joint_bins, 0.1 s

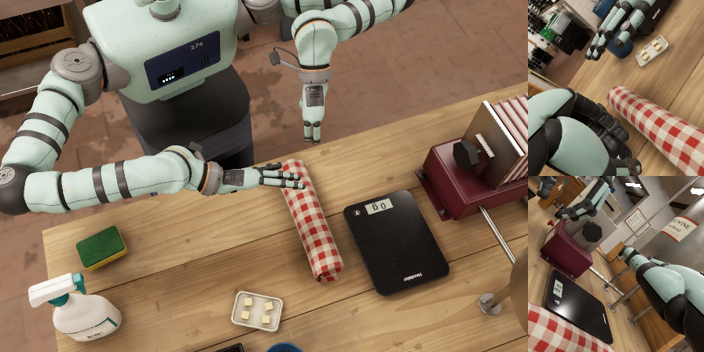R joints 95 64 -70 117 -122 34 -153, 518 -4 162, 25 40 -88, 48 74 47, 25, tips 47 87 62, 22 120 82, 4 129 86. L joints 94 76 -50 129 113 -96 82, 449 140 191, 0 0 -100, -91 42 0, 19, tips 13 -24 104, 18 -55 105, 4 -55 105. Torso joints 186. Base. Camera 938 -212 1073, -44 22 -87, 49 87 -3

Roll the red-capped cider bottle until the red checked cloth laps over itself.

done
